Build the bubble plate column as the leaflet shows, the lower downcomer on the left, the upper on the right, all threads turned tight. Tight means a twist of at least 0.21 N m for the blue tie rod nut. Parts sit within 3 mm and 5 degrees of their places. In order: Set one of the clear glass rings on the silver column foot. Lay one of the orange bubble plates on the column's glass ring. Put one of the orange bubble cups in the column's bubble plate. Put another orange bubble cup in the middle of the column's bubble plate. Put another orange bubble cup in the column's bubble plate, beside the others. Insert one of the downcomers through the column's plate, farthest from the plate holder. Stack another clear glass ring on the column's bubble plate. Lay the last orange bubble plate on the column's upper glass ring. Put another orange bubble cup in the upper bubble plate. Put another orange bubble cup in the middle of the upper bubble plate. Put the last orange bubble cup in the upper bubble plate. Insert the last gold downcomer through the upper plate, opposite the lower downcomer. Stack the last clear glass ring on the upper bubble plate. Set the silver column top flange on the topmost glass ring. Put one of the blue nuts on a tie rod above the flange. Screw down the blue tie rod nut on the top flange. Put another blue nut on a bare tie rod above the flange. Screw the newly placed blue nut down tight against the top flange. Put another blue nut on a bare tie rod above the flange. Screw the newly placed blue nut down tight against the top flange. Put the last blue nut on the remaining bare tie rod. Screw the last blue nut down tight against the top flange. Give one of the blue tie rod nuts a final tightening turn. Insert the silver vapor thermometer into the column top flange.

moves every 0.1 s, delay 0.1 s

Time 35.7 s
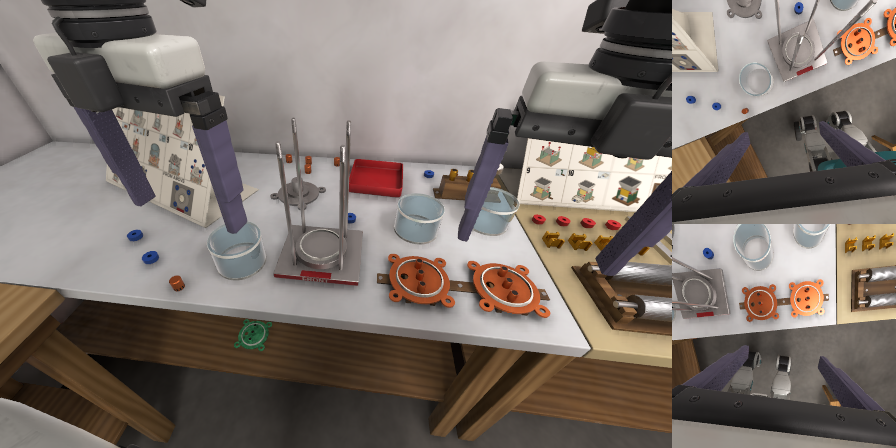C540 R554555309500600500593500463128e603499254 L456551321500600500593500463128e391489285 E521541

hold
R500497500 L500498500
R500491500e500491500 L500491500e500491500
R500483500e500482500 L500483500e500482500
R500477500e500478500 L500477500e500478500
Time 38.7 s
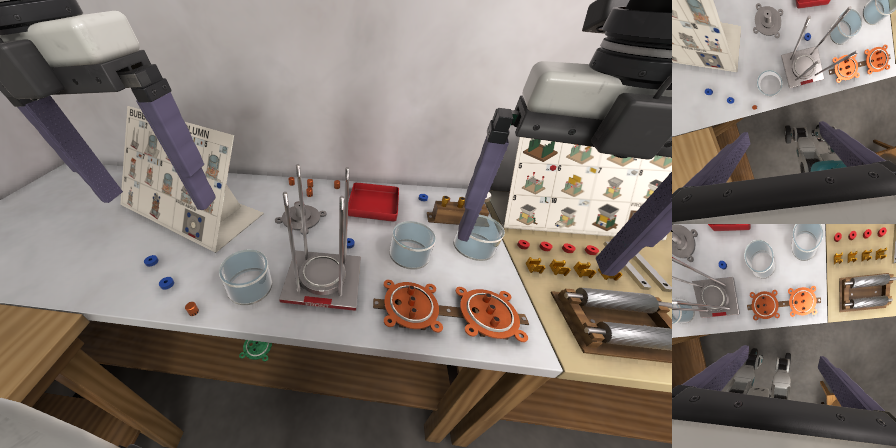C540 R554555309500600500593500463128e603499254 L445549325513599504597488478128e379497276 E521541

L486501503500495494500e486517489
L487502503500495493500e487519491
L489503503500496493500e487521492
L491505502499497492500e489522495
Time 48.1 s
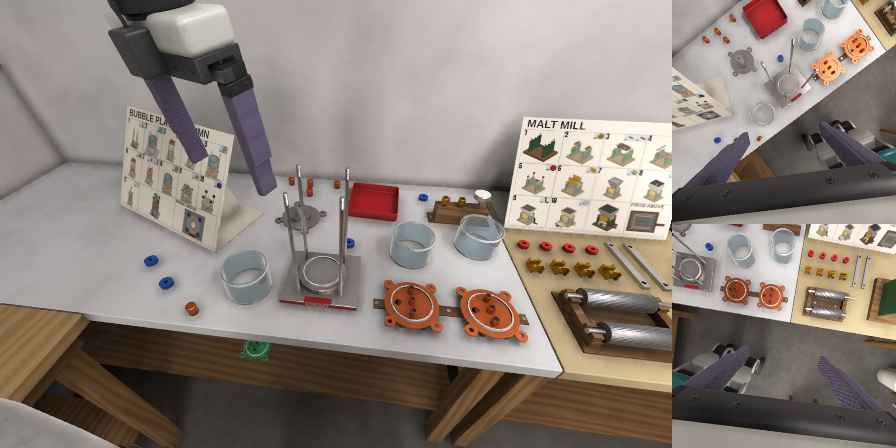C540 R595547286502599514599500488128e623501211 L465547337508599511580500441128e394502301 E521541

B500500509
B500500520
B500500531
R499499501 L499500500 B500500540
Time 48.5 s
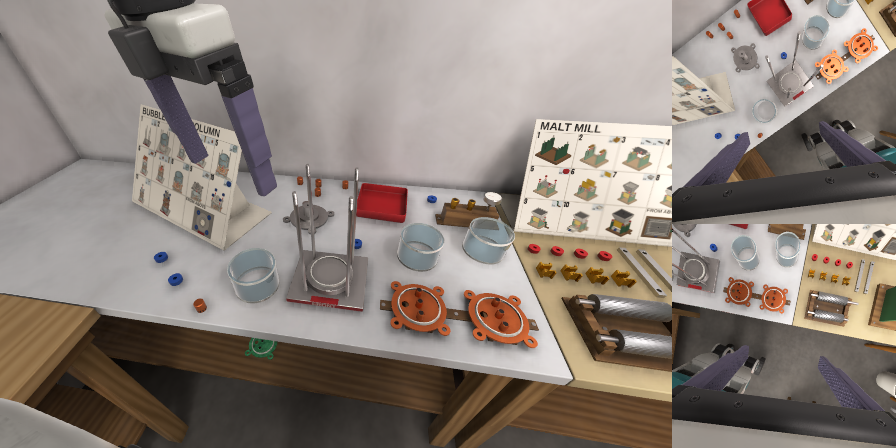C540 R595547286502599514599500489128e622501211 L465547337508599511580500441128e394502301 E521541

L499500500 B500500548
L499500500 B500500556
B500500563
R499500501 B500500569
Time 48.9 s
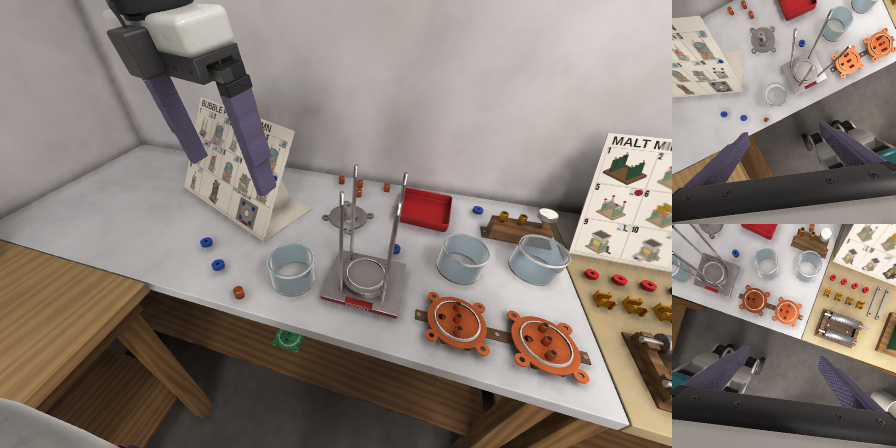C540 R595547286502599513599500489128e622501211 L465547337508599511580500441128e393502301 E521541

L499500500 B500500574
B500500577
B500500578
L500500499 B500500578
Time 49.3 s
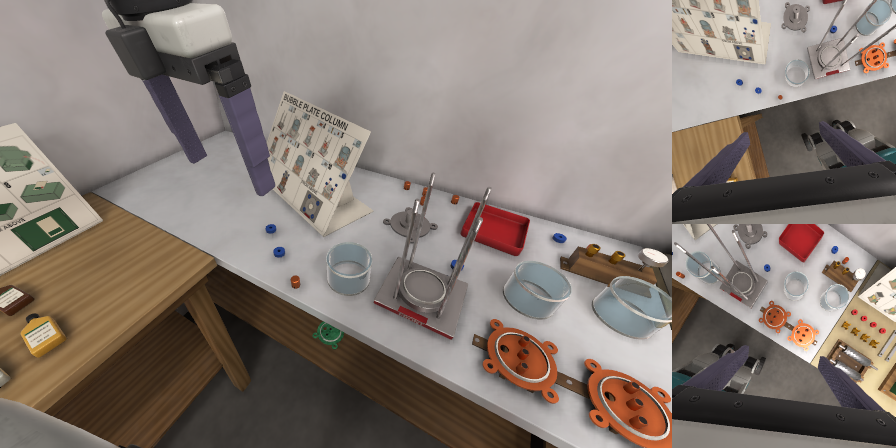C540 R595547286502599513599500488128e622501211 L465547337509599511580499441128e393502301 E521541

B500500577
B500500574
B500500570
B500500565
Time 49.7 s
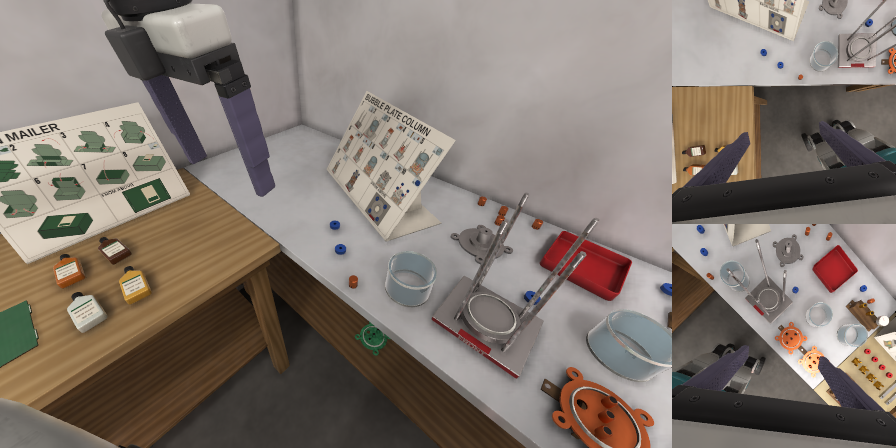C540 R595547286502599513599499488128e622501211 L465547337509599511580499441128e393502301 E521541

B500500559
B500500551
R501500499 L501500500 B500500543
B500500534
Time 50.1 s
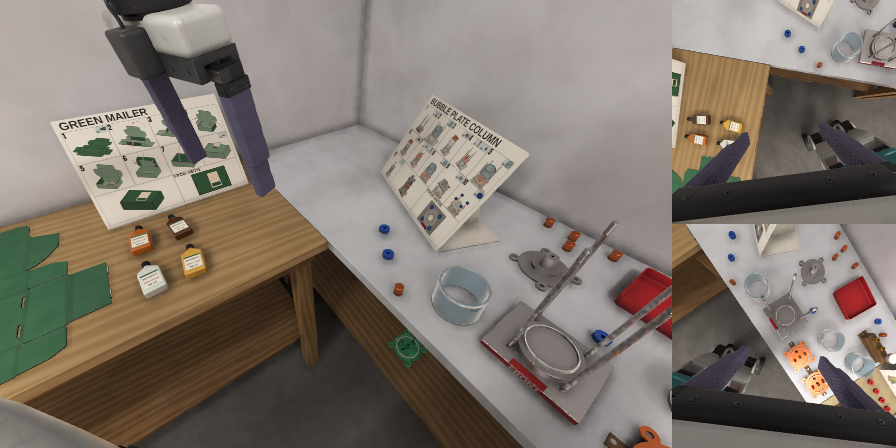C540 R595547286502599513599499488128e622501211 L465547337509599511580499441128e393502301 E521541

L501500500 B500500524
B500500513
R501500499 L501500500 B501500502
B507500490
